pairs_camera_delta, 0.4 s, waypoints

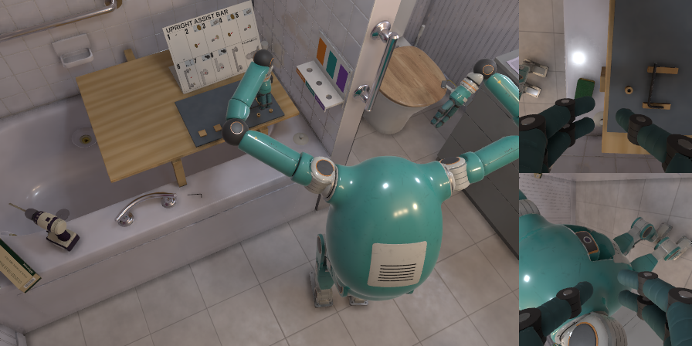R 642 -188 1600, -59 73 34, 52 3 85, 24, tips 0 -21 145, 12 20 147, -12 20 147. L 8 -287 1783, -3 52 85, -43 -78 46, 20, tips 0 19 146, 12 -18 147, -12 -18 146. Base. Camera 2329, 2 -53 -85

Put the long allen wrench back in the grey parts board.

R: grip=-1 thumb thumb_x=+0 thumb_y=+0 thumb_z=+0 index index_x=+0 index_y=+0 index_z=+0 middle middle_x=+0 middle_y=+0 middle_z=-1 | L: position x=+10 y=+23 z=-41 rotation rx=-0.4 ry=+0.2 rz=-0.2 grip=+1 thumb thumb_x=+0 thumb_y=+1 thumb_z=+0 index index_x=+0 index_y=+0 index_z=+0 middle middle_x=+0 middle_y=+0 middle_z=+0
